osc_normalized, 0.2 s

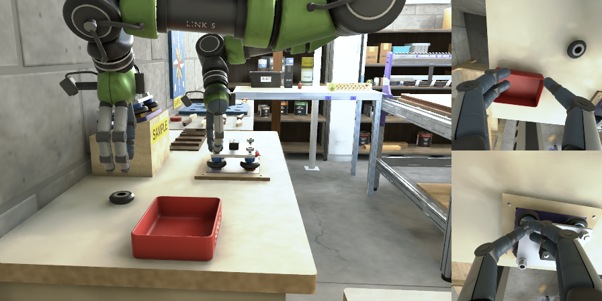R 548 9 70, 1 -1 -100, 52 -85 1, 5, tips 0 -11 144, 12 11 145, -12 11 145. L 558 368 131, 0 0 -100, 37 -93 0, 54, tips 0 36 145, 12 -35 146, -12 -35 146. Base. Camera 176 871 291, 36 -90 -24, -93 -37 0

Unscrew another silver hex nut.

[-0.004, -0.009, 0.008, 0.004, 0.006, 0.643, 1.00, 0.000, 0.000, 0.000, 0.000, 0.000, 0.000, 0.000, 0.000, 0.000, 0.000, 0.000, 0.000, 0.000, 0.000, 0.000, 0.14, 0.000, 0.000, 0.000, 0.000, 0.000, 0.000, 0.000, 0.000, 0.000, 0.000, 0.000, 0.000]
